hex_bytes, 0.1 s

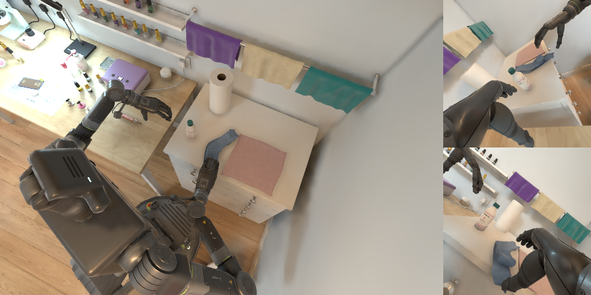R -18 1015 342, 17 77 61, 20 -63 75, 88, tips 15 -5 124, 21 99 125, 4 98 125, -13 98 122, -27 96 106. L -256 965 576, 18 98 -1, -98 18 6, 96, tips 15 12 123, 21 -106 124, 4 -106 125, -13 -107 122, -28 -104 102. Base. Camera 1397, 4 91 41, 100 -5 0

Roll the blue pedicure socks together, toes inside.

7F87A181F77A8067FB13F800800800800800800800800800800800800800800800800800800800800800000800800800800800800800800800800800800800800800800800800
